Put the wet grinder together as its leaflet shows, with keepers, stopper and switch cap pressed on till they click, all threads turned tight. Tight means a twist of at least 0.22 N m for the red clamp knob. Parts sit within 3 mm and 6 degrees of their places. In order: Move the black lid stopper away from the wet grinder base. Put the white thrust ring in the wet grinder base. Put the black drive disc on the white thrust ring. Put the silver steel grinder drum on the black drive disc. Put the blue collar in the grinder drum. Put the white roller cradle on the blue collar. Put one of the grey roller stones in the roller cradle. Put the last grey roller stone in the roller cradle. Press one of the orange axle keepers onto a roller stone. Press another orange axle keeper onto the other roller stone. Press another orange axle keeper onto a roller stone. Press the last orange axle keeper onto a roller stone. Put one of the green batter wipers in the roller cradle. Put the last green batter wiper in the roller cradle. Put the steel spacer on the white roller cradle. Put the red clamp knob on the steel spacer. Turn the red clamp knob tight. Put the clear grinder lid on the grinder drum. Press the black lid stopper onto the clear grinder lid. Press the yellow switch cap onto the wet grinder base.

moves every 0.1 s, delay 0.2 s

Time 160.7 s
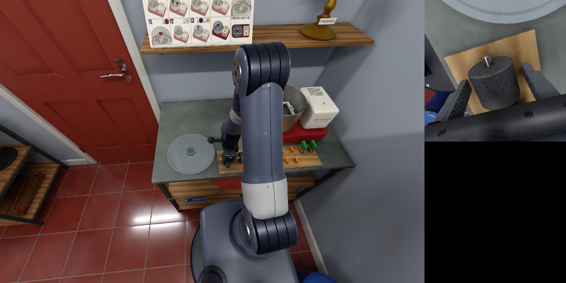C556 R519687349499600500492500600077e524548324

hold
hold
hold
hold
hold
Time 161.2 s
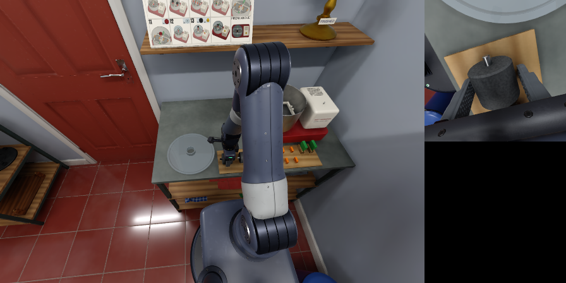C556 R519687350500600500492500600058e524548324

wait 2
R501493499
R501485500
R504476503
R508469506
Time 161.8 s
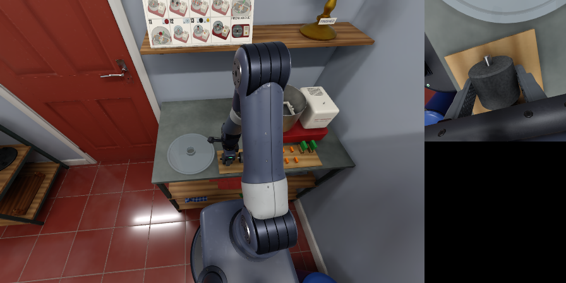C556 R519685349500600500492500600058e524546321

R514465510
R518464512
R521463516
R522462517
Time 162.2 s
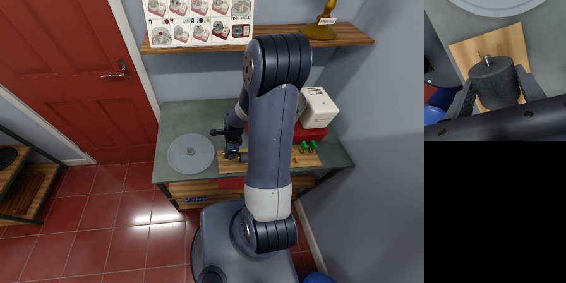C556 R524672353499600500492500600058e530539312

R522464517
R521466516
R519469515
R519470516
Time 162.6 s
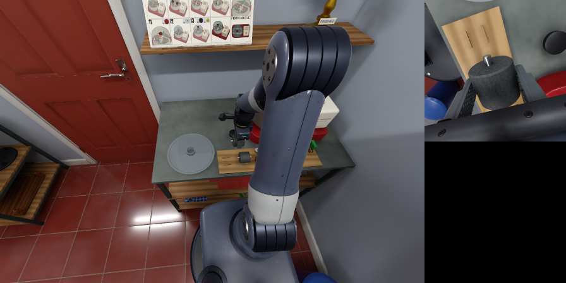C556 R533656360499600500492500600058e535534304

R522467520
R526462524
R528462528
R528465530
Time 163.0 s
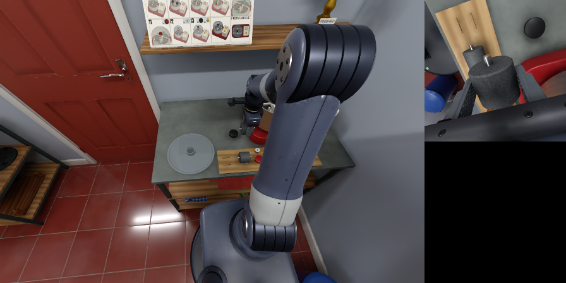C556 R542642368499600500491500600058e538533301

R526472531
R522478530
R516487524
R511493518
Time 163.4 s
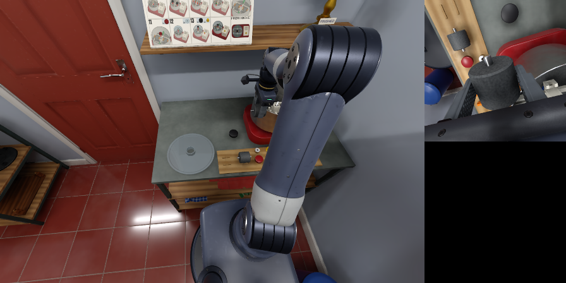C556 R555627383499600500491500600058e542536307

R510496519
R513498525
R517506531
R519514532
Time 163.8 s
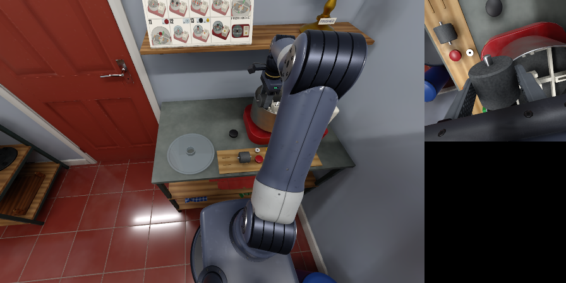C556 R560625393500600500491500600058e545541315

R515516524
R509514513
R507516508501500500500
R508520508
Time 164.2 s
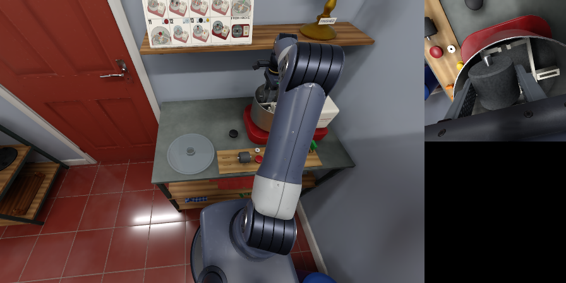C556 R566632403499600500491500600058e549550325

R508527509
R507531508
R504526504
R501515500
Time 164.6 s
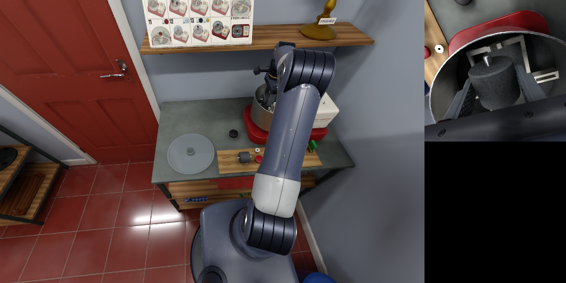C556 R570645408499600500491500600058e551557331

R499506499
hold
hold
hold
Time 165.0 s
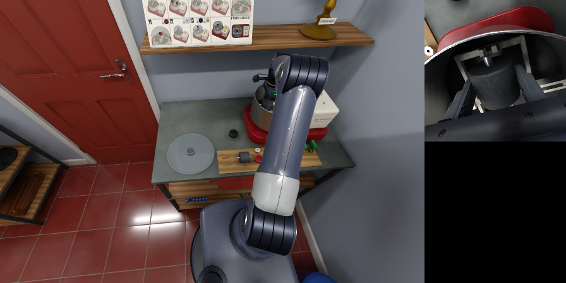C556 R570649409499600500491500600058e552559333

hold
hold
R500498498
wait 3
R499498499
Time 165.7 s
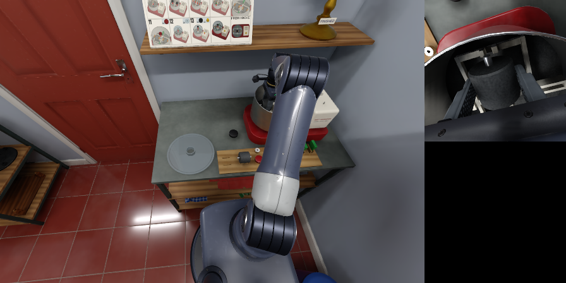C556 R570649409499600500491500600058e552559333

hold
R499500498500499500500
R500502498
R500503499
R500503499
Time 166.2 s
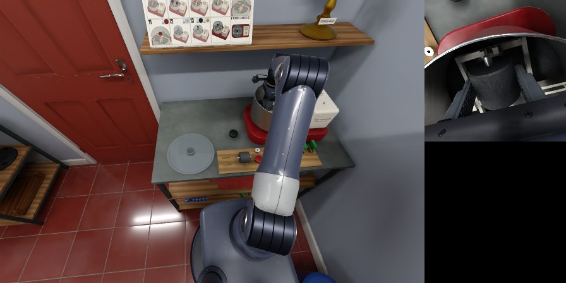C556 R570650408499600500491500600058e552559333

R500504499
R500504499
R500504499
R500503499
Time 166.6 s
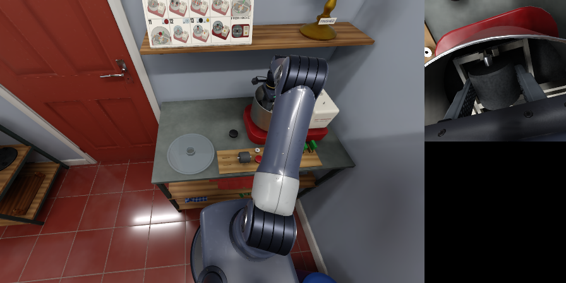C556 R570653408499600500491500600058e552560333

R500503499
R500503499
R500504499
R500504499
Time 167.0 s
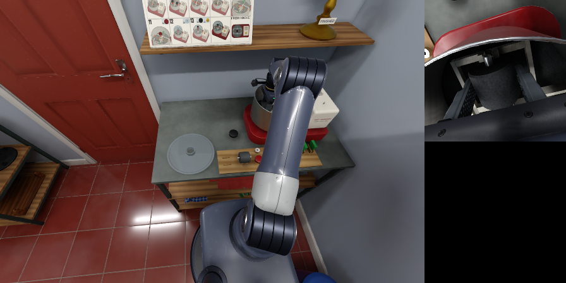C556 R570655408499600500491500600058e552561334

R500503499
R500503499
R500504499
R500504499
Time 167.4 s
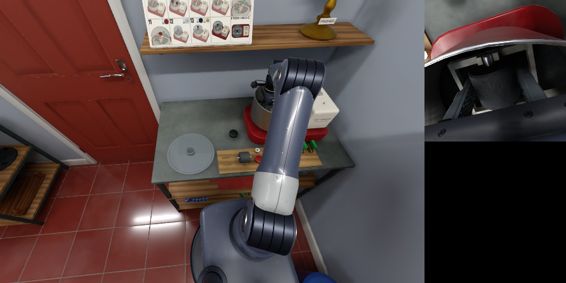C556 R570658408499600500491500600058e552562335

R500503499
R500503499
R500502499
hold
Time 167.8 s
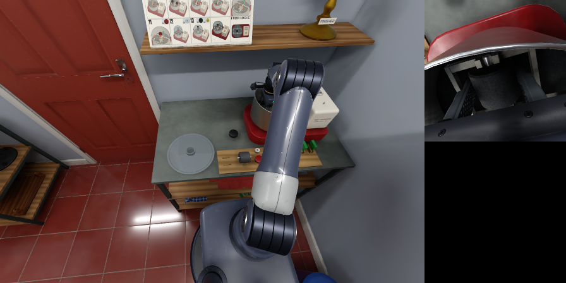C556 R570660408499600500491500600058e552563336

hold
R500498499500500500500
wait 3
R500499499500500500511
hold
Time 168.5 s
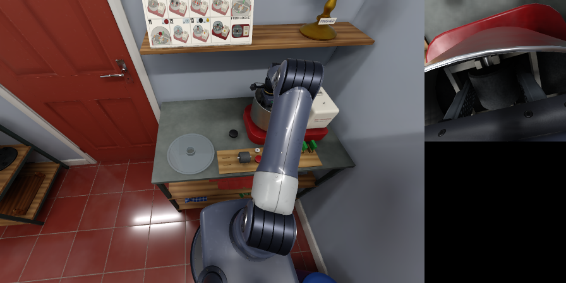C556 R570660408500600500491500600058e552563336

hold
hold
R500498499500500501500
R500493499
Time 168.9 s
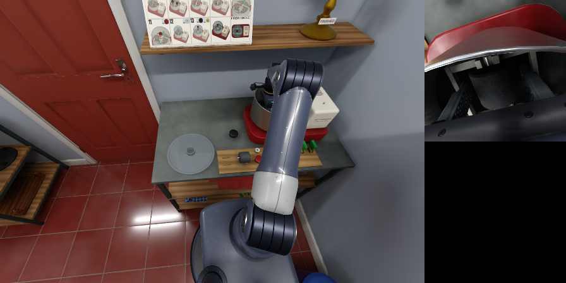C556 R570660409500600500491500600069e552563336

R500486498
R499478498
R500472499
R500470499
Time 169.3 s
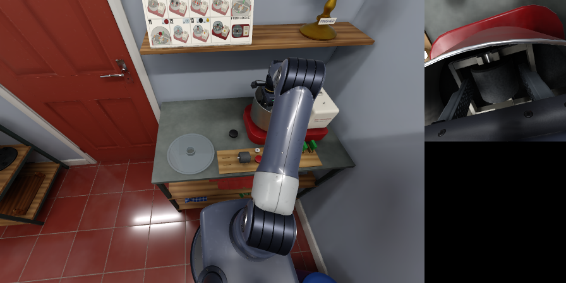C556 R570653408499600500491500600069e552561334

R499470496
R498466492
R496467486500500500508
R494472480
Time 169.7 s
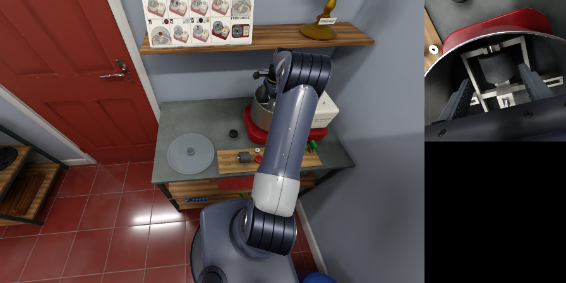C556 R569639406499600500491500600069e551555329

R493478478
R494486481
R494492482
R491493477
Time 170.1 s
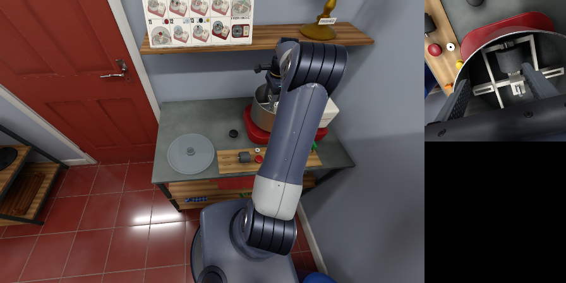C556 R566631399499600500490500600077e548546321

R487492470
R483494465
R482497468
R486499477
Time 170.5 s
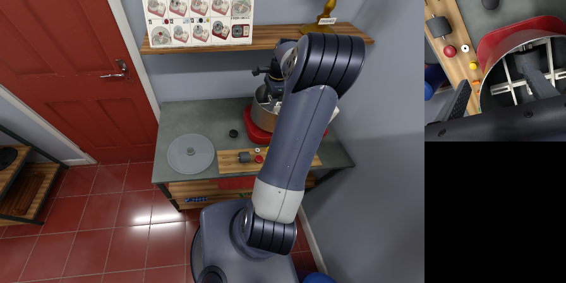C556 R561629386499600500491500600077e545538310

R489502483
R489506483
R486512478
R484522472
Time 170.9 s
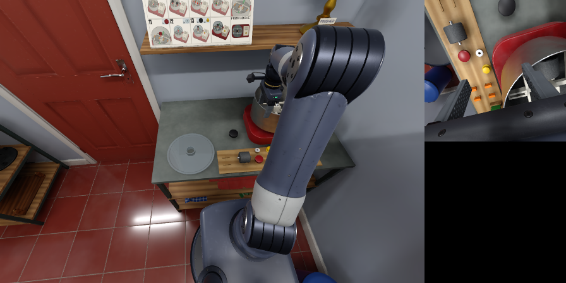C556 R555630378499600500491500600077e542534303

R483531470
R485535473
R488535476
R492528482
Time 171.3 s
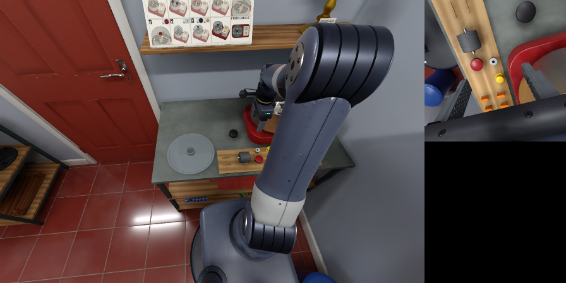C556 R548643366500600500491500600077e540532300

R493526485
R492529484
R492535481
R492536481
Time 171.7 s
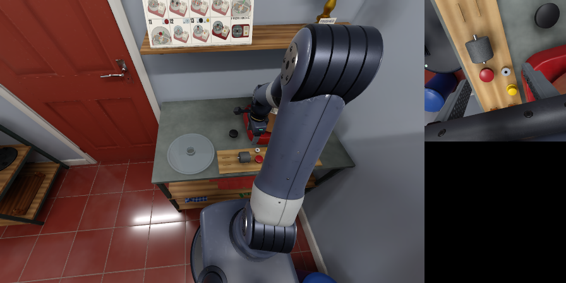C556 R544656358499600500491500600077e539534303

R492532483
R495523489
R498513494
R499505497
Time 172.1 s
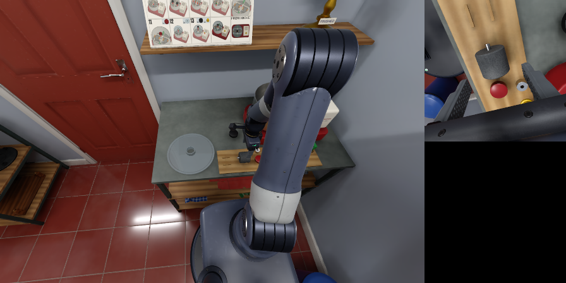C556 R541670352499600500491500600077e538538311

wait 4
R501500500
hold
R501500500
hold
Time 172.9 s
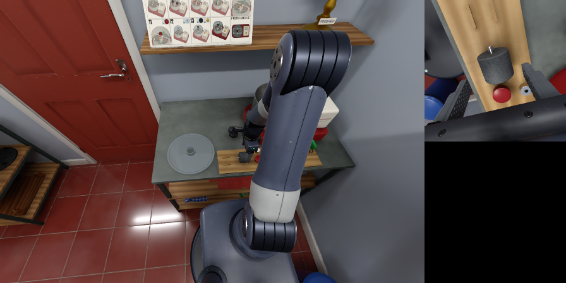C556 R541671351499600500491500600077e538538312

hold
R501504499
R501510499
R501518500
R501524500500501500500
R501525499
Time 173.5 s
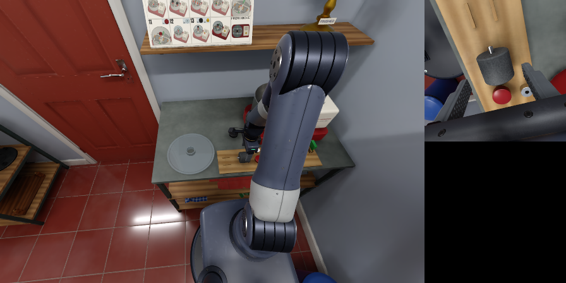C556 R541674351499600500491500600077e539541316

R501521499
R501516500
R500510500
R500505499
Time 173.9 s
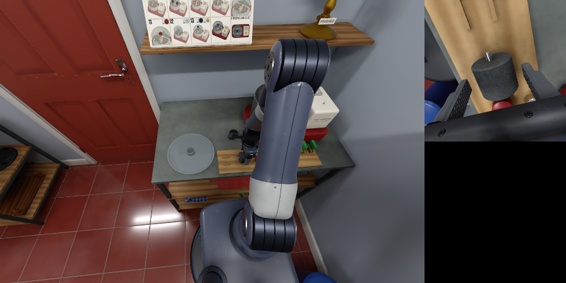C556 R542685351499600499492500600077e540548324

hold
hold
R500499499501500500470
hold
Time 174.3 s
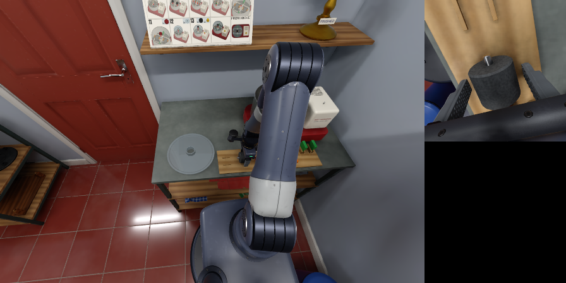C556 R542687351499600500492500600077e540549325

hold
hold
hold
hold
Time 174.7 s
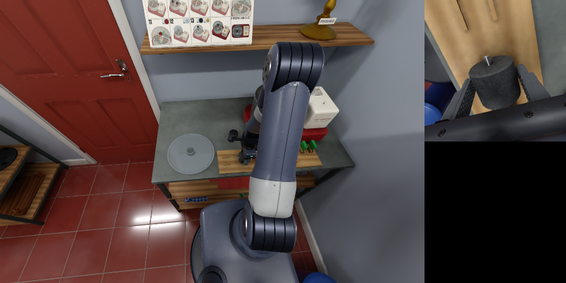C556 R541687351500600501492499600058e540548325

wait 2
R500494499
R501486500
R502476502
R504469502
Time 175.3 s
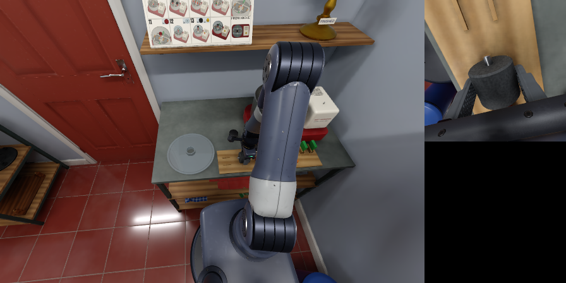C556 R542684351499600500492500600058e540547322

R508464505
R511463508
R514461511
R517460512
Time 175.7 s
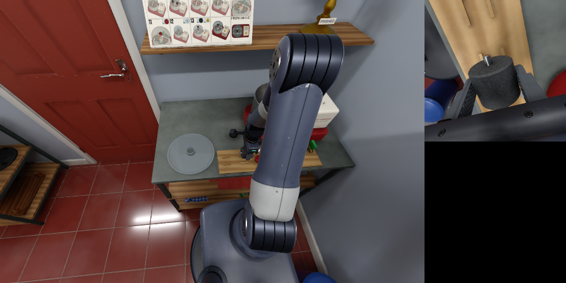C556 R544672353499600500492499600058e540538311

R518461513
R519462514
R517467512
R515472511
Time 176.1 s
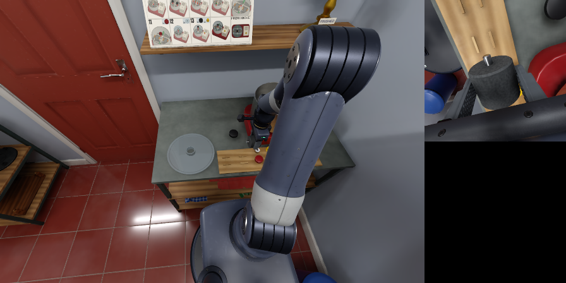C556 R551655359499600501491499600058e542533302

R517470513
R521464517
R526461521
R529463524
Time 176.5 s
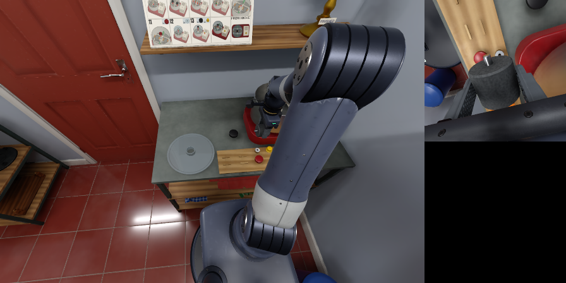C556 R560639365499600501491499600058e544532298

R530470526
R528478525
R521488520
R515495515
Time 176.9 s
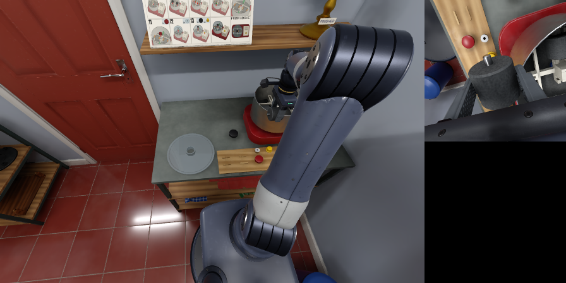C556 R571627375499600500491500600058e548535303

R514498514
R518500518
R524505527
R529510534
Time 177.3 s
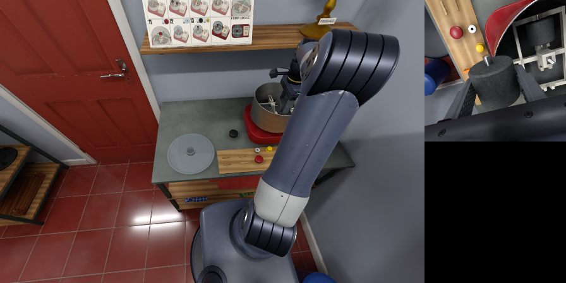C556 R579625383499600500491500600058e552539310

R527513533
R523513528
R516510521
R513510517
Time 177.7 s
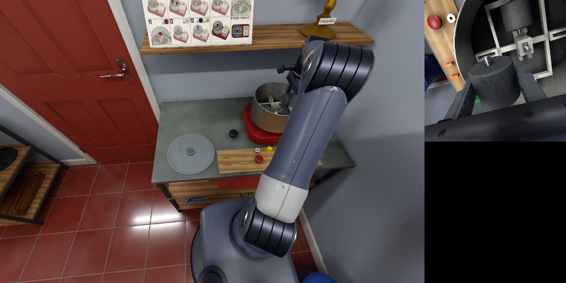C556 R590630397499600500491500600058e560551323

R514515519
R516522522501500500500
R514527519
R510527512
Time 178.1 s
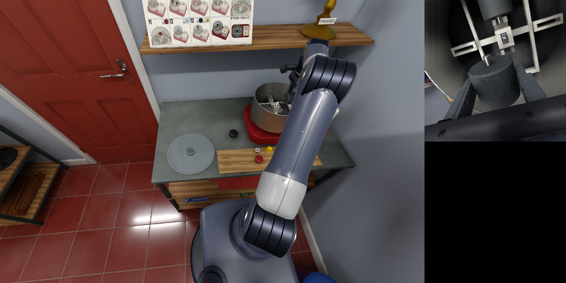C556 R597637406499600500491500600058e565563332

R505521505
R501514501
R499506499
hold
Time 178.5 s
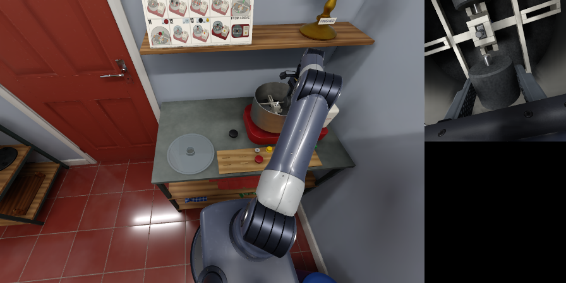C556 R601648411499600501491499600058e567571336

hold
hold
hold
R499497498
hold
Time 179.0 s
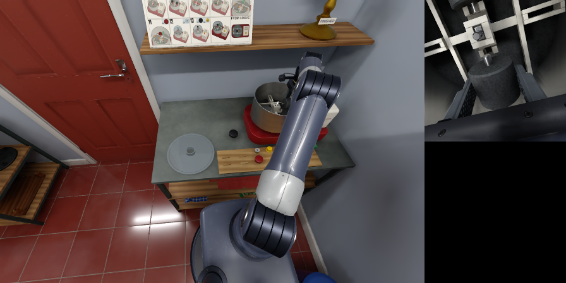C556 R600650411499600501491499600058e567571336

hold
hold
R499498499500500499500
R499499499
R499500500500500499500
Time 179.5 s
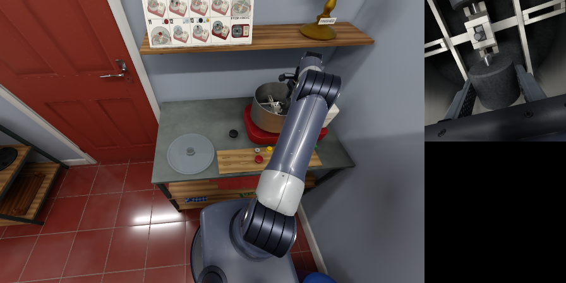C556 R600649411500600501491499600058e567570336

R500502500
R500503499
R500503499
R499503499
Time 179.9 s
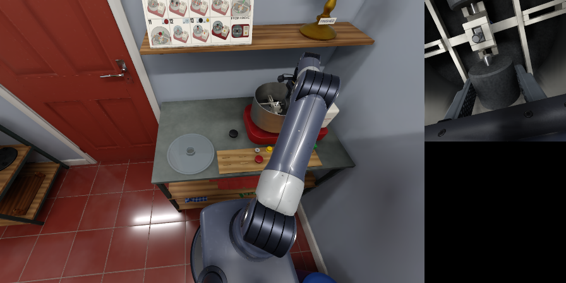C556 R600651411501600501491499600058e567571336

R499503499
R500503499
R500503499
R500503499
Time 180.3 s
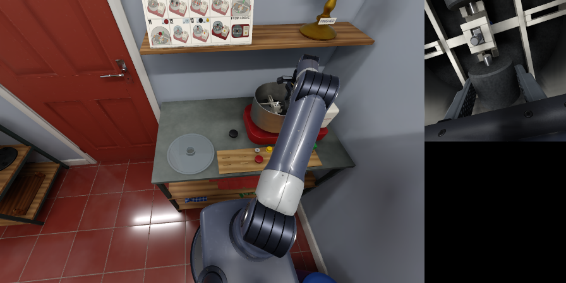C556 R600653411501600501491499600058e567572336

R499503499
R499503499
R500503499
R500503499
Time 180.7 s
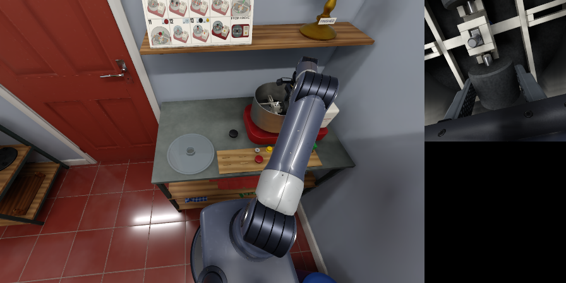C556 R600656411501600501491499600058e567572337

R500503498
R499502498
R499502499
R499503500
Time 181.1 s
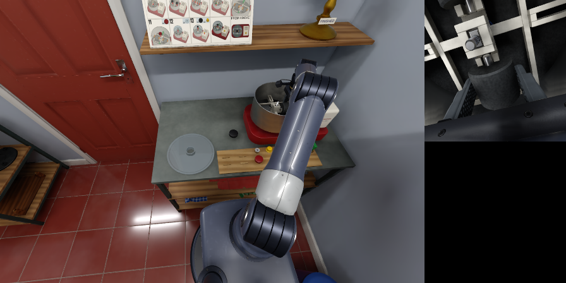C556 R600658411501600501491499600058e567573337

R500504499
R499505499
hold
hold
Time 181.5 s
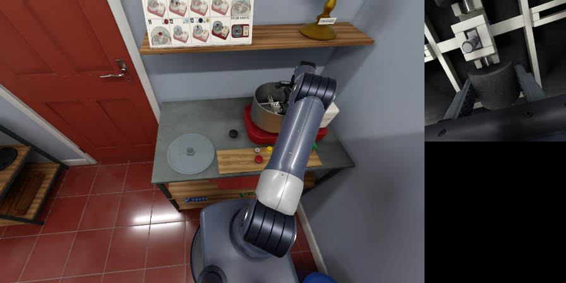C556 R600660411501600501491499600058e567574338

hold
hold
R500498499
hold
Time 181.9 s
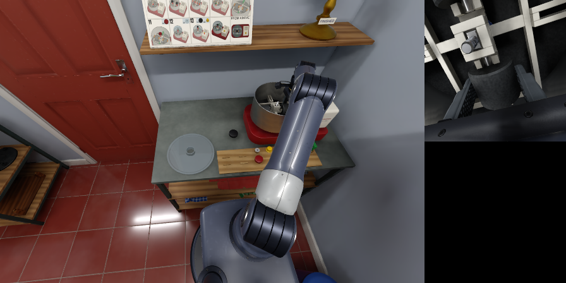C556 R600660411501600501491499600058e567574338

hold
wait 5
R500499499500500500511
hold
hold
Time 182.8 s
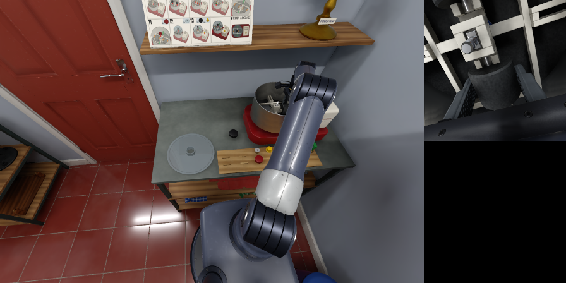C556 R600659411501600501491499600058e567574338

hold
R499498499
R499494498
R499487498
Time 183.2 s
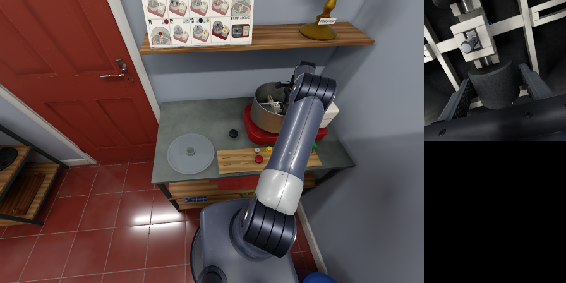C556 R600659411501600501491499600069e567574338

R500479499
R500473499
R500470497500498500500
R499469494500494500474
